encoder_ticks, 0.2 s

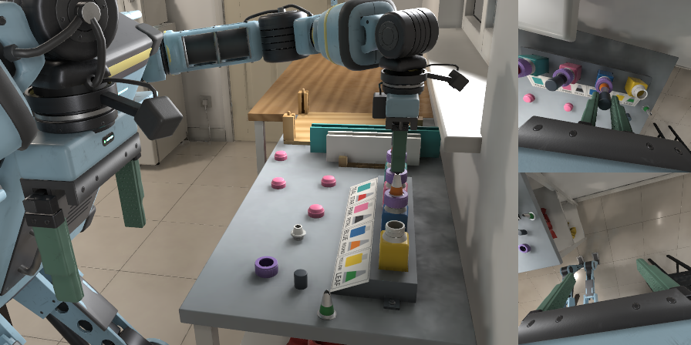R joints 134 72 -72 132 115 -110 65, 340 -314 271, 0 0 -100, 0 -100 0, 110. L joints 124 23 -86 71 92 -96 47, 613 145 175, 0 -1 -100, -2 -100 1, 21. Torso joints 371. Base. Camera 581 -666 515, -23 88 -41, 97 23 -5
3569,2867,1230,3544,3359,798,2785,110,3458,2308,1067,2853,3098,954,2586,21,371,0,0,2048

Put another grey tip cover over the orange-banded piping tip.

3569,2867,1230,3544,3359,798,2785,110,3450,2310,1066,2856,3093,960,2585,11,371,0,0,2048
